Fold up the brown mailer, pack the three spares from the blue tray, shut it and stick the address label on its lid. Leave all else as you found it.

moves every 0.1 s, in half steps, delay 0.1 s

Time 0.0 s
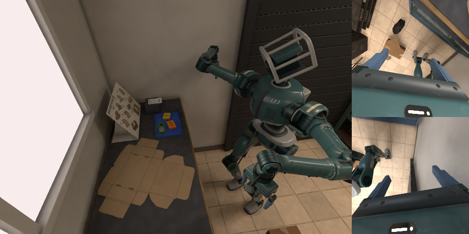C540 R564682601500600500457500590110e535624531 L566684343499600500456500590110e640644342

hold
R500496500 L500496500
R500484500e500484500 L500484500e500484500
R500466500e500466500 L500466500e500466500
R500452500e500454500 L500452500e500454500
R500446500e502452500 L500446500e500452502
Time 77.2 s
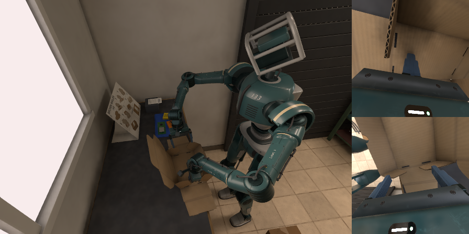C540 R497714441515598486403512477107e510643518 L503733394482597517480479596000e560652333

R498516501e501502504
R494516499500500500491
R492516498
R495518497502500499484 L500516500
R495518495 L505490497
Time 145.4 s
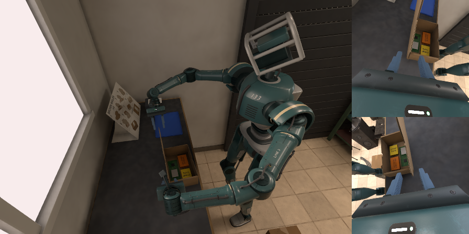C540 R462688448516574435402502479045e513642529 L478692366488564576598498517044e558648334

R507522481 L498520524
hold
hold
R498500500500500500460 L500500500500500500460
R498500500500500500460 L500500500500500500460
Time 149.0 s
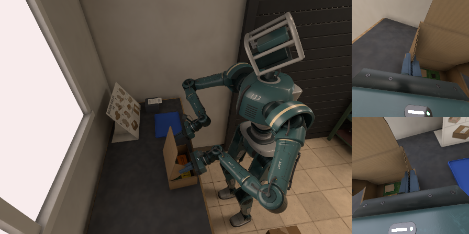C540 R483699437410542487486502599002e512659514 L490701384406528479477497597002e575670331

R532540504490500549500 L524538504490500547500e521552524
R524532502493500537520 L517530504491500535500
R512518501497498520500 L510518502496500517500
hold
hold
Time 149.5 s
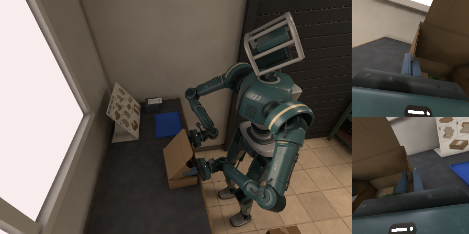C540 R488705437402514485485504599019e516668509 L494707385402499478478496598002e578679335

R504500501
R522494503505494497500
R537484509514488493500
R539472524527476484500
R530464538539464477500e484412580
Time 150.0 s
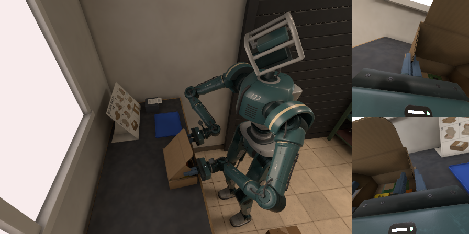C540 R494702440405522477476495597022e514664515 L494707385402499478478496598002e578679335

R506456549547456470500e492372607
R487454550551452468540e511350618
R483450535551450468540e527348599 Le500500498
R485448517549452469540
R487448501547458470540
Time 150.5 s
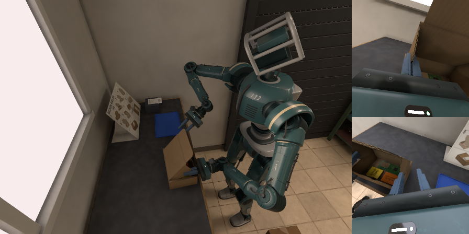C540 R493690450431560460434469568043e518628540 L494707385402499478478496598002e578679335

R488448491542462471535
R487450484540462473500e516398477
R489452479539462475500e504436466
R490454473541462475500e490468458
R491460454544460472500e474476421
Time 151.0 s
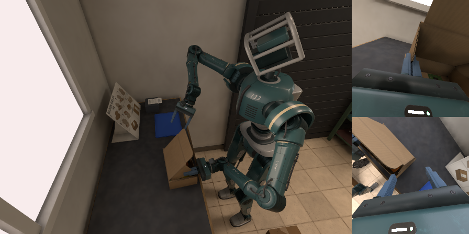C540 R490677445461587469409469528078e520607534 L494707385402499478478497598002e578679335

R489468429547456470500
R491480405544458472500
R491492395539462475500
R494508410530472481500 L499504498500498500500
R496524435517480488500e497522398
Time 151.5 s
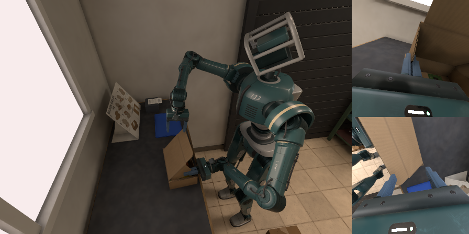C540 R487672422491599495401490487078e512607497 L494707385402499478478497598002e578679335

R496522466510490494500e500516442
R495510488e501508480
R496502499
hold
hold
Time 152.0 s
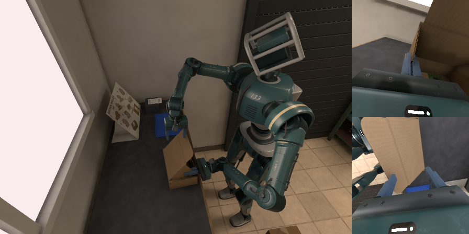C540 R487675418494600499402494482078e513609489 L494707385402499478478496597002e578679335

R508508502500500498500
R517520504
R527536507500500492500
R533548508501500486500
R529560507503500480500
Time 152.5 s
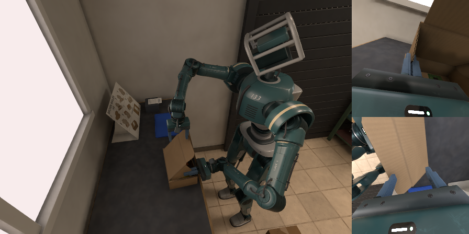C540 R491680419498600499402498482078e512610491 L494707385402498478478496598002e578679335

R519568505506500477500e489548485
R509564504506500477500e493544480
R501554502505498481500
R494542500
R490534499501500504494
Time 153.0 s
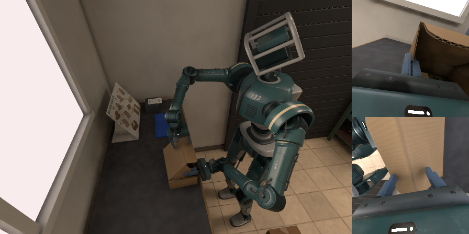C540 R494694420517599503403517482078e510623487 L494707385402497478478497598002e578679335

R488526499497500520500
R488520499495500530484
R486516499494500533500
R488514499494500533490
R486512499494500533490e506470501
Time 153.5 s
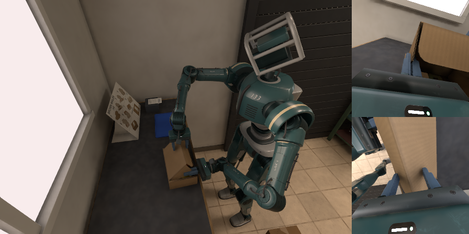C540 R491698419493600498402493482056e510619489 L494707385402498478478497598002e578679335

R486508499495500530490
R484506498497500528490
R484504498496500526490
R486502499498500518490
R494502500499500506490
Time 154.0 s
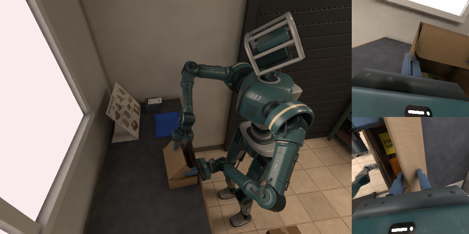C540 R488699419470595494406470482034e511613489 L494707385402499478478497598002e578679335

hold
L499502498500498498520
hold
L500502502500500498500
hold
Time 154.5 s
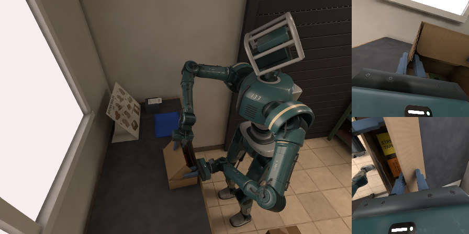C540 R488699419469595494407469482028e511613489 L494707385403499477478497597022e578679335

hold
L512500503
L514500503
hold
hold
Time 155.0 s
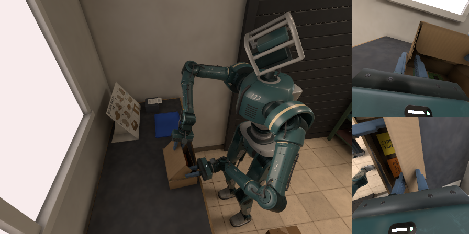C540 R488699419469595494407469482028e511613489 L496707385403500478478497597022e578679335

R500500500500500500500
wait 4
R500502500 L494500499
R500504502 L488500497
L490500498
L498500500
L521500505
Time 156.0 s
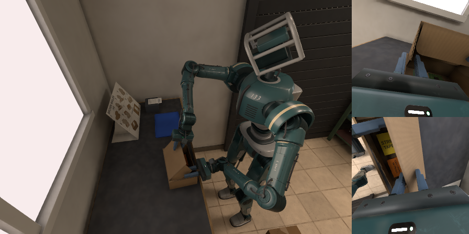C540 R487699419469595494407469482028e511613489 L494708385403500478478497597022e578679335

L545500509500500498500
L569500511501502496500
R501506502502500500500 L576498503500504492500e535490474
R505514503499500510500 L555498469504514474500e548442440
R513522505497502522500 L527494435507524454500e566390411
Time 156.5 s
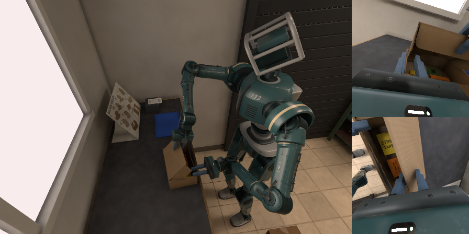C540 R488699419468595494407467482028e511613488 L509707386402505480480497598022e587675328

R517532506496502534500 L506490427510528445500e571368415
R521540507494500540500 L496486441510528445500
R517538506494500540500 L490484458510526451500
R511536505494500533500e497540472 L489484470508524459500
R509532504495500530500e492554483 L487484476507520463500
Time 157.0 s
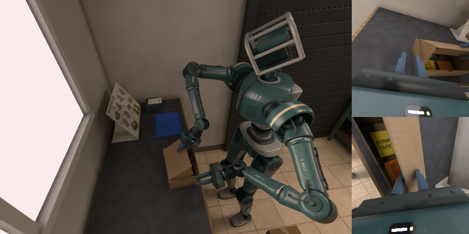C540 R492707419440579489422439485028e513615480 L510704371413549506503493600022e602647314

R505526503496500524500e493552488 L486486480507518465500
R503520503496500517500e493546496 L488488483506516467500
R501518502497500514500e494542499 L490488481506516468500
R501516502497500512500e497532497 L492488482506516468500
Re499518498 L492486482506516467500
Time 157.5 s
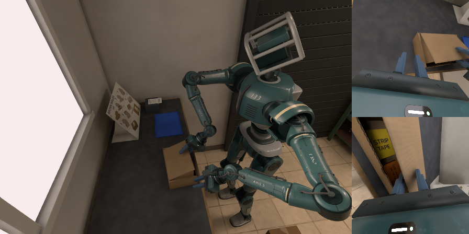C540 R494712420426566485436424488028e511626478 L507700366434572522516485598022e601637313

L490486481506518467500
L490484481506518467500
L492484483506518467500e464500505
L494482484508518469500
L498490491505512479500
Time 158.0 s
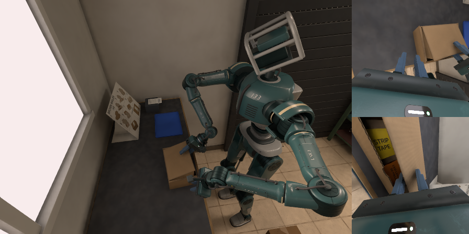C540 R494713420425564485437423488028e511627478 L504696360462586534525474593022e592634314

L499494498502506490500
hold
hold
hold
hold
R505504503506502475500
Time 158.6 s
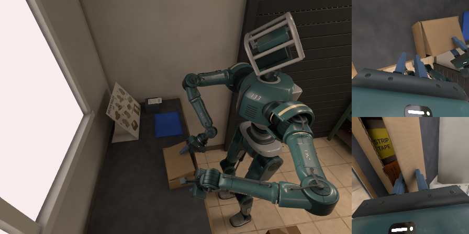C540 R494713420425564485437423488028e511627479 L504695359470588537527470592022e590634314

R511506505511502449511
R516504504512502437500
R516500504512500435516
R516496504513500433500
R512492501510500435509
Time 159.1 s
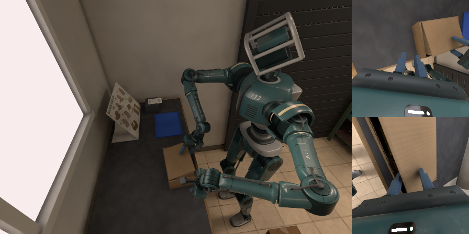C540 R497713421462592494410461483051e509623488 L504695359469588537527470592022e590634314

R510496501510500436500
R508500500510500445500
R508516500507500465500e500532494
R506528500e501522490
R506532501e500518492
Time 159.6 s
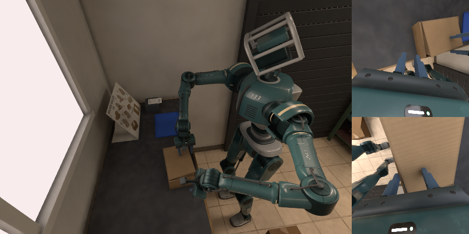C540 R499713421505600501402505482058e508631489 L504695359470588537527470592022e590634314

R504528501500500500503e500514498
R502518500
R502510500
hold
hold
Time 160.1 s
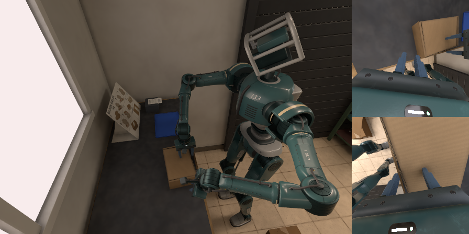C540 R500717421504600501402504482061e508632489 L504695360469588537527470592022e590634314

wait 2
R500500500
R500494500
R500486500
R500478500
R500474500
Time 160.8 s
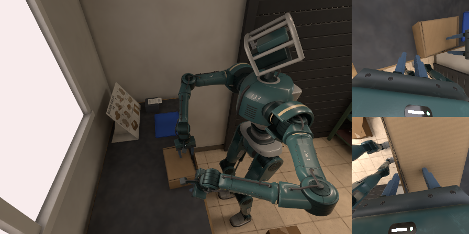C540 R500715421505600501402505482061e508631489 L504695359470588537527470592022e590634314

R499470504500500500469
R492464523499500504500
R486458548498500510500
R478464581496502516500e500454581
R471476606497502522500e507454603
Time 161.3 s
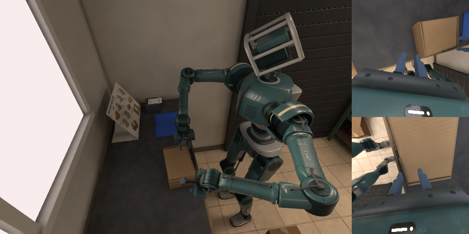C540 R497705431498600499402498482030e508623500 L504695359469588537527470592022e590634314

R468482620496502524500e516460615
R467484622496502524500
R466486619498502524500
R466488619498502526500
R468488620496502526500
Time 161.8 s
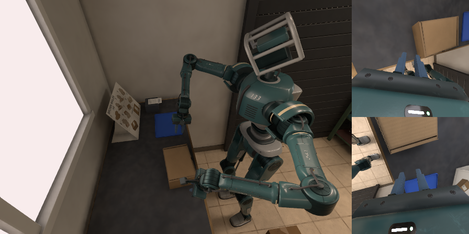C540 R489701462476597496404475484030e516617532 L504695359470588537527470592022e590634314

R468488620496502524500e566522624
R468490620498502524500e575538618
R467492622498502524500e588548611
R465492623498504526500
R465494623498504526500
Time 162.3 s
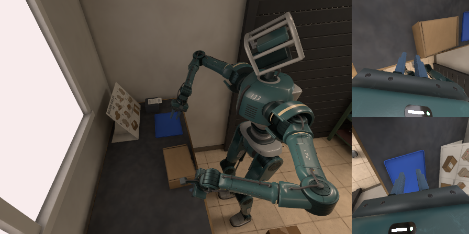C540 R480698494454588493412453487030e537626562 L504695359469588537527470592022e590634314

R467498622498502524500
R467498622498502524500
R467500622498502526500
R465500621496502526500
R465502621496502526500
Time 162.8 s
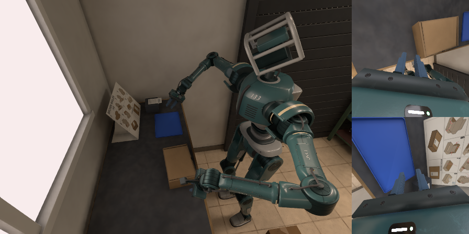C540 R471698526435575491425434490030e563636576 L504695359469588537527470592022e590634314

R467502622498504526500
R468504620498504526500
R468504620498502524500
R468506620498502524500
R469510614498502524500
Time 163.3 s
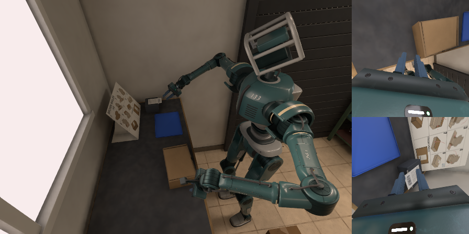C540 R462699558419558491442419494030e574638578 L504695359469588537527470592022e590634314

R477520583498502518500
R486532548499502512500e483514496
R492528523
R496514509
hold
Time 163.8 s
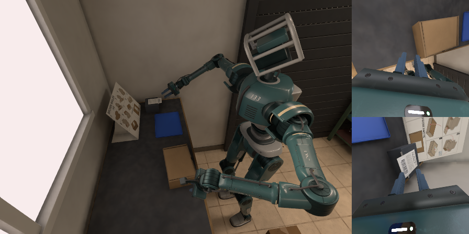C540 R459705571414550492450413495030e571640578 L504695359469588537527470592022e590634314

hold
hold
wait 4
R500500502
hold
hold
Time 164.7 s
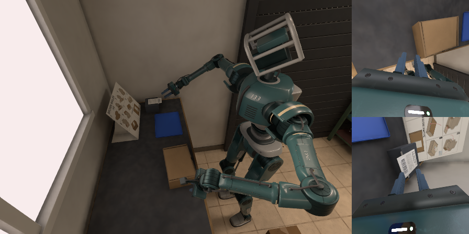C540 R459705571414550492450414495030e571640578 L504695359469588537527470592022e590634314

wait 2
R497502503501500496510
R491508502502500490500
R488514497501500486500
R488512497500500484500e477494494 Le500500500
R486510499501500480500e481508495
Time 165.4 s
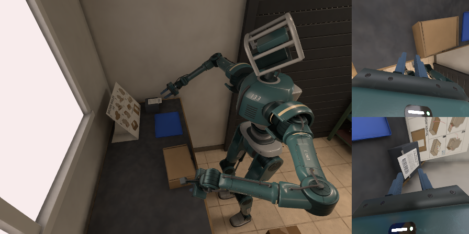C540 R457707571417556493445417494040e565636576 L504694359469588537527470592022e590633314

R485516494501498471500
R485506484499494473500
hold
hold
hold
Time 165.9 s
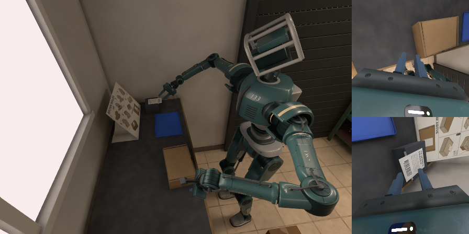C540 R454710571426567493434426493040e561638575 L504695359469588537527470592022e590634314

hold
hold
R492518500
R485534500
R480536499
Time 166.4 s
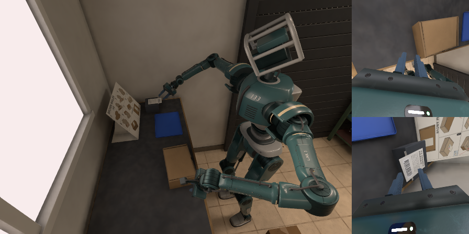C540 R454711571426567493434425493040e560638575 L504695359469588537527470592022e590634314

R478526499
R478522499500498500500
R480520499
R492506500
R502488500500500500487
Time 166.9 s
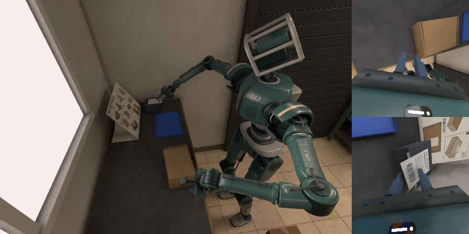C540 R448719570426567492434426493040e552641571 L504695359470588537527470592022e590634314

R507480504
R504482501500500500478
R498484500
R498486500
hold
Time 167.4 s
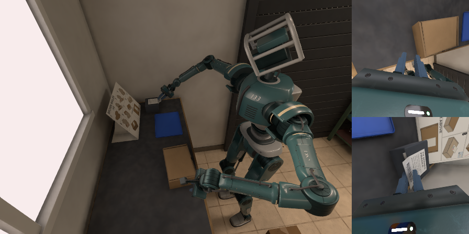C540 R449714571426567492434426493013e554639572 L504695359470588537527470592022e590634314

R500496500
hold
R498500500500500500487
hold
hold
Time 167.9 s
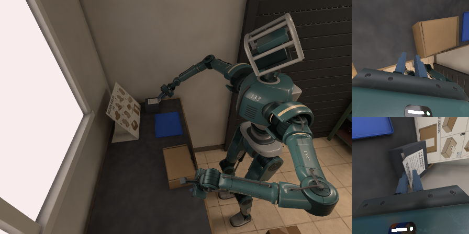C540 R449714571426567492433426493004e554639572 L504695359469588537527470592022e590634314

hold
hold
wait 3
R498490500
R494482499
R488472499
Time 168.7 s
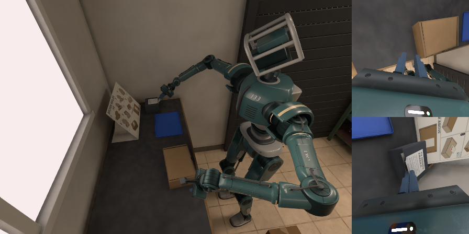C540 R448712571426567492433426493000e554638573 L504695359469588537527470592022e590634314

R482466498e496488501
R478460497e490488498
R474458498e488488497
R472456497
R472450497
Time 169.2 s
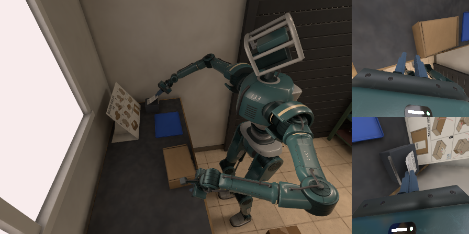C540 R444704570426567492433426493000e553636572 L504695359469588537527470592022e590634314

R482452498
R494456500
R500474502
R500490500
hold
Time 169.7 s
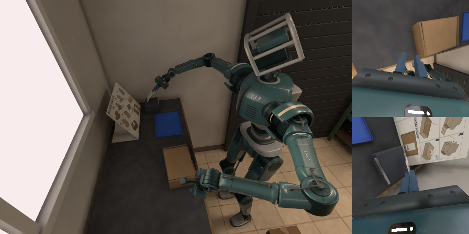C540 R440693570426567492433426493000e552635572 L504695359469588537527470592022e590634314

hold
R509496473 L496500507498506500478
R518492447 L490500516498512500500
R526488420 L484500523497516497500
R532488405500498500500 L481500526495520497500
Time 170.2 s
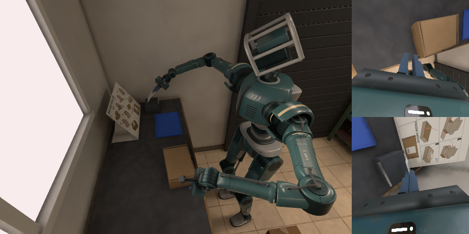C540 R442692562426567492433426493000e556635573 L503695362472588538532471590003e586634316

R534488397 L481498528495522497500
R534492397 L482498531495522495500
R535494395498498501500 L480500530495522497500
R533496395 L481502528495522497500
R535498395 L482500529495522497500
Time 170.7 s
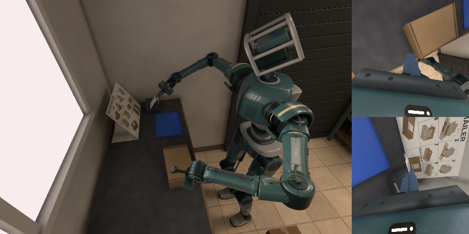C540 R451689538426566491434425492000e557635574 L498695368482591538547474584000e576634320

R533500395500498500500e467488485 L480500530495522497500e476502513
R533500395e460484480 L480500530494522499500e458492529
R533502395500498500500 L480502530494522499500
R534504397 L479502528494522499500
R534504397500498500500 L481502528494522499500
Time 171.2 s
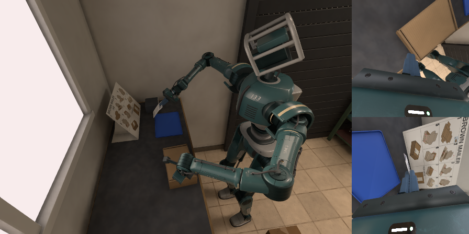C540 R460689507425566490435425491000e545632568 L493695377493593536564477573000e563633328

R533506395 L481502528494522499500
R533508395498498500500e431492448 L480504530494522499500
R533508395e429494439 L480504530494522499500
R535508395500498500500e428500426 L482504529494522500500
R535510395e430504418 L482504529492522500500
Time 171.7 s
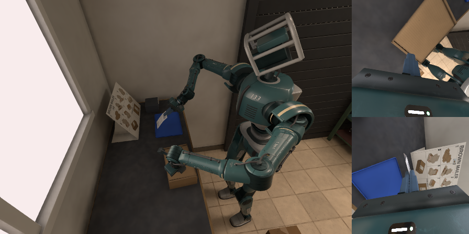C540 R468690482425566489435424491000e531631557 L488696384500595532576479561000e555633335

R533510395500498500500e434502411 L481504528494522500500
R532508397 L480504530494522500500
R534510397500498502500 L480506530494522500500
R535512395 L480506530494522500500
R535510395500498500500e463514392 L481506528493522502500
